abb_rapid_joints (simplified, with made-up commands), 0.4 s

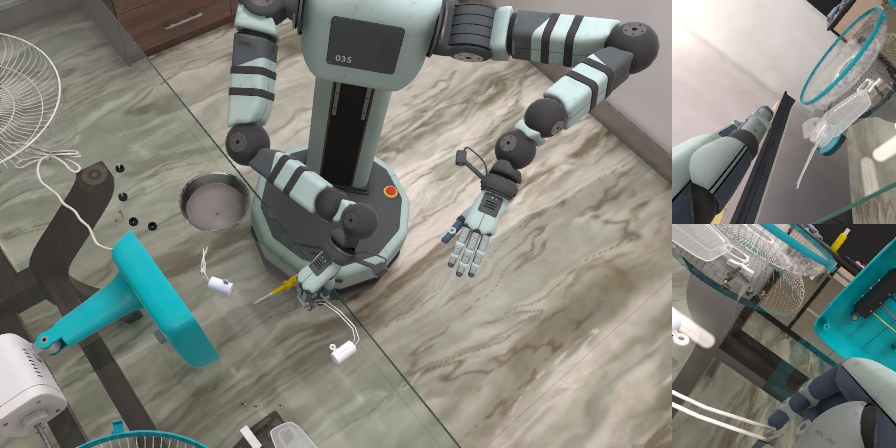R joints 52 3 111 77 -14 102 -81, 584 -11 14, 26 6 -96, 61 -79 11, 5, tips 13 27 104, 13 53 104, 5 36 62, -8 34 55. L joints 149 66 32 129 27 22 -59, 513 235 202, 38 -9 -92, -87 30 -39, 25, tips 47 -87 62, 22 -120 81, 4 -129 86, -15 -122 82. Torso joints 637. Camera 1059 -27 1133, -51 3 -86, -13 99 11
T_ROB_R: MoveAbsJ [52.1,3.2,111.2,77.1,-14.2,102.2,-81.4], v10, fine, tool0;
T_ROB_R: g_MoveTo 5.2;
T_ROB_R: Set_thumb [13.2,26.7,103.8];
T_ROB_R: Set_index [13.5,52.6,104.2];
T_ROB_R: Set_middle [5.4,36.5,61.6];
T_ROB_R: Set_ring [-8.3,33.7,55.2];
T_ROB_L: MoveAbsJ [148.9,65.7,32.0,129.4,27.5,22.2,-59.0], v10, fine, tool0;
T_ROB_L: g_MoveTo 24.9;
T_ROB_L: Set_thumb [46.8,-87.1,62.0];
T_ROB_L: Set_index [22.3,-120.1,81.3];
T_ROB_L: Set_middle [3.6,-128.9,85.6];
T_ROB_L: Set_ring [-15.0,-121.5,82.1];
Set_torso [636.8];

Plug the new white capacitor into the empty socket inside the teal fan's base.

T_ROB_R: MoveAbsJ [52.5,2.8,110.8,76.3,-14.4,102.9,-80.7], v10, fine, tool0;
T_ROB_R: g_MoveTo 0.0;
T_ROB_R: Set_thumb [13.0,32.9,102.6];
T_ROB_R: Set_index [13.2,47.9,103.7];
T_ROB_R: Set_middle [5.1,36.4,60.4];
T_ROB_R: Set_ring [-8.3,33.7,54.6];
T_ROB_L: g_MoveTo 24.4;
T_ROB_L: Set_thumb [47.0,-86.9,62.7];
T_ROB_L: Set_index [22.3,-120.1,81.2];
T_ROB_L: Set_middle [3.6,-128.1,86.5];
T_ROB_L: Set_ring [-15.1,-121.5,82.1];
